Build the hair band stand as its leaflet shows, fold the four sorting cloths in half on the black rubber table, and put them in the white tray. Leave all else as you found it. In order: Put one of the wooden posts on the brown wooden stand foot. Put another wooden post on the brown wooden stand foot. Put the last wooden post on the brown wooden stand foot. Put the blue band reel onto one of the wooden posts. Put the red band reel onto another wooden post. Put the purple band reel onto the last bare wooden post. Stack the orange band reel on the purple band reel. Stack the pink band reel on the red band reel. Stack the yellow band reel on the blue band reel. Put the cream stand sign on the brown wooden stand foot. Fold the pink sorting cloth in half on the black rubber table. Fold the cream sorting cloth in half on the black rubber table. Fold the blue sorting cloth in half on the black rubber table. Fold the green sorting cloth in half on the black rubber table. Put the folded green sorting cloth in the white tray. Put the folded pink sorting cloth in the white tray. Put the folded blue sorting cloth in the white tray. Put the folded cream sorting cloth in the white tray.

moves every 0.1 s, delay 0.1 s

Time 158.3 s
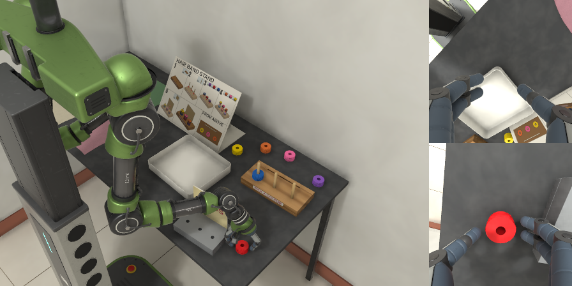C543 R525853481500600500407500537059t500462645i512538647m488538647e430777458 L421808589500600500499500600050t500534645i512467646m488467646e349776531

hold
hold
hold
hold
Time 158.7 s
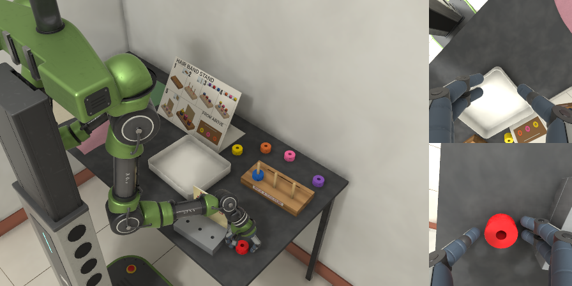C543 R525856481500600500407500537060t500461645i512538647m488539647e431777458 L421808589500600500499500600050t500534645i512467646m488467646e349776531

Rt500504500i500496500m500496499
Rt500505500i500495500m500495499
Ri500495500m500495500
Rt500505500i500495500m500495500
Rt500505500i500495500m500495500
Ri500495500m500495500
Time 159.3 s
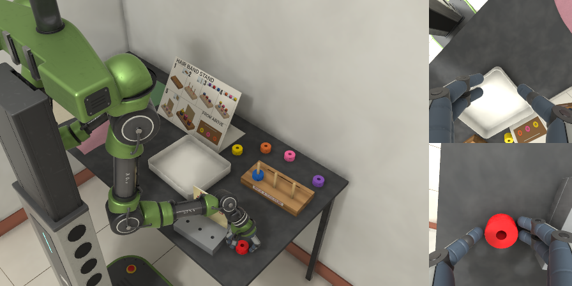C543 R525856481500600500407500537050t500466645i512533647m488533647e431777458 L421808589500600500499500600050t500534645i512467646m488467646e349776531

Rt500504500i500495500m500495500
Rt500504500i500495500m500495500
Rt500499500i500495500m500499500
Rt500503499i500497499m500498499
Rt500508498i500495498m500495498
